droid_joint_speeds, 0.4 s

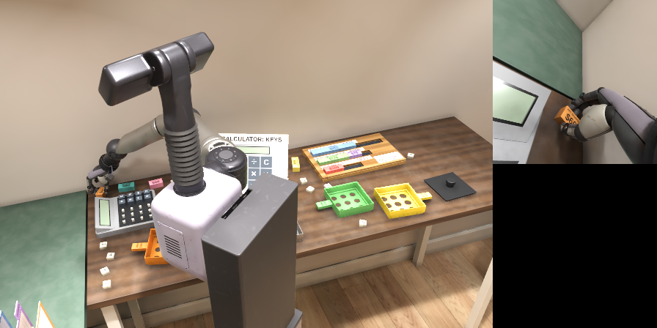R joints 93 36 53 64 -70 -24 0, 648 -188 22, 0 0 -100, 93 37 0, 22, tips 13 23 104, 20 57 105, 5 57 106, -8 34 54. Torso joints 824. Base. Camera -464 546 995, 45 -67 -59, -85 -53 -5

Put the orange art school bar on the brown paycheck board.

[0.66, 0.28, -0.14, 0.60, -0.31, -0.31, 0.55, 0.91, 0.000, 0.000, 0.000, -0.001, -0.006, -0.001, 0.000, -0.003, 0.000, 0.000, 0.000, -0.006, 0.002, 0.000, 0.000, 0.000]
